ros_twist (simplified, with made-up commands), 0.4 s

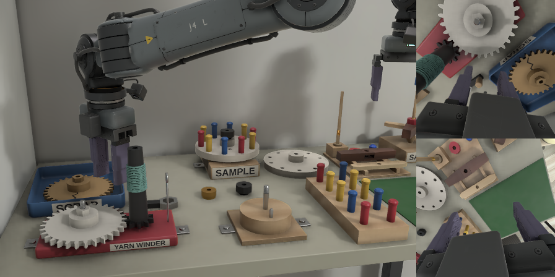R 391 29 185, 0 0 -100, 0 -100 0, 94. L 97 566 87, 0 0 -100, 50 86 0, 46. Base. Camera -595 263 388, 94 17 -31, 18 -98 0

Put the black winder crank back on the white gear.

right_twist: {linear: {x: 0.000, y: 0.000, z: 0.000}, angular: {x: 0.00, y: 0.00, z: 0.00}}
right_gripper: {position: 0.094}
left_twist: {linear: {x: 0.126, y: -0.163, z: -0.031}, angular: {x: 0.00, y: 0.00, z: -0.31}}
left_gripper: {position: 0.046}
cmd_vel: {linear: {x: 0.000, y: 0.000}, angular: {z: 0.000}}
